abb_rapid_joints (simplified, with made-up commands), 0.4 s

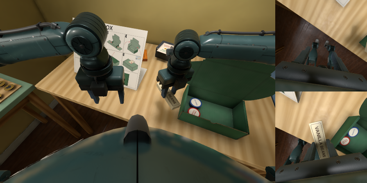R joints 90 40 -95 116 87 -84 54, 395 -124 145, 1 2 -100, 37 -93 -1, 34. L joints 86 34 -78 127 93 -99 92, 322 90 208, 0 0 -100, -1 -100 0, 69. Torso joints 466. Base. Head 0 52. Camera 105 0 527, 62 0 -79, 0 -100 0
T_ROB_R: MoveAbsJ [90.1,39.8,-95.5,115.6,87.4,-84.1,54.5], v10, fine, tool0;
T_ROB_R: g_MoveTo 34.0;
T_ROB_L: MoveAbsJ [85.8,34.2,-78.4,127.3,92.8,-99.3,92.5], v10, fine, tool0;
T_ROB_L: g_MoveTo 69.5;
Set_torso [466.1];
Set_base [0.0,0.0,0.0];
Set_head [-0.1,52.0];

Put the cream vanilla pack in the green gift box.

T_ROB_R: MoveAbsJ [90.7,61.7,-94.1,126.0,88.2,-86.3,62.4], v300, fine, tool0;
T_ROB_R: g_MoveTo 30.2;
T_ROB_L: MoveAbsJ [85.8,34.3,-78.4,127.3,92.7,-99.3,92.4], v10, fine, tool0;
Set_head [0.0,51.9];
